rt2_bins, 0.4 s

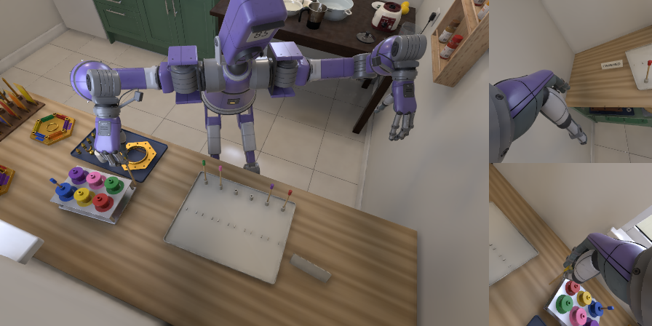R 409 -386 289, 0 1 -100, 98 -18 0, 4, tips 16 37 125, 24 57 126, 6 55 125, -10 40 62. L 413 440 354, 0 0 -100, -100 0 0, 96, tips 15 12 123, 21 -106 124, 4 -106 125, -13 -107 122. Base. Camera 904 -128 944, -55 13 -83, 15 99 5

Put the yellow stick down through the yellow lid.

0 126 60 127 128 127 69 255 128 128 128 128 128 128 128 128 128 128 128 128 128 128 128 128 128 128 0 128 128 128 128 128 128 128 128 128 128 128 128 128 128 128
